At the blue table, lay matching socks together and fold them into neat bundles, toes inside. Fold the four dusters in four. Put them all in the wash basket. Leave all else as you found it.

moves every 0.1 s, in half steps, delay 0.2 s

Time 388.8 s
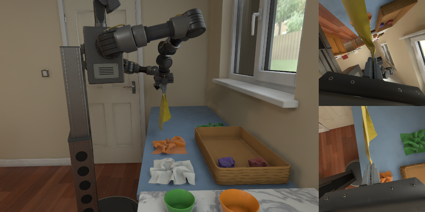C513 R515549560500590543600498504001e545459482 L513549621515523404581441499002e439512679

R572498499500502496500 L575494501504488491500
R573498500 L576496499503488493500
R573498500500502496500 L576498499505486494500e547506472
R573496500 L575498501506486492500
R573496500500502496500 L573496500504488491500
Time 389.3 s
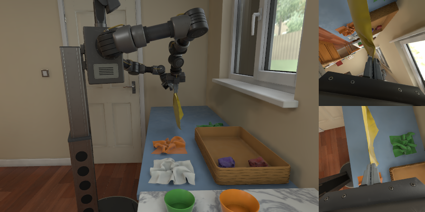C513 R534548560503590543600495503001e545460475 L533548621527525407577436505002e452513672

R572496499500502496500e499498493 L575496501504488491500
R572496499500502496500e499496493 L575496501505486494500
R573496500500502496500e500500496 L574496503505486494500e553492464
R564498500e501502498 L565496503505488494500e549488464
R555498498501502498500 L555498500503490495500e541488471
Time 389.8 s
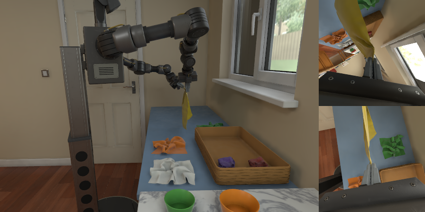C513 R554547561507590543600492502001e545460473 L554547621540526412571430511002e465511664

R538498499501502498500 L542498500503494495500
R525498499499502497500 L526498501502496496500
R512498499 L512498503
L504500502
hold
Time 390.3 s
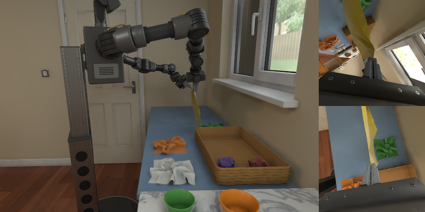C513 R562547560508590543600490501001e545461474 L562547621543527414569428512002e473508658

hold
L499500502
hold
hold
hold
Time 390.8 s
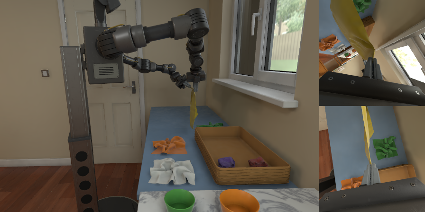C513 R562547560508590543600490501001e545461474 L562547621544527414569428513002e473508658

hold
hold
hold
hold
hold
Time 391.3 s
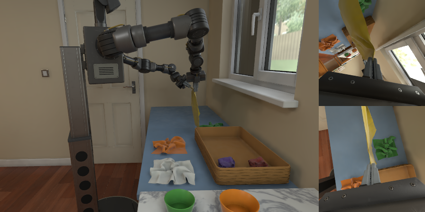C513 R562547560508590543600490501001e545461474 L562547621544526414569428513002e473508658

hold
hold
hold
hold
hold
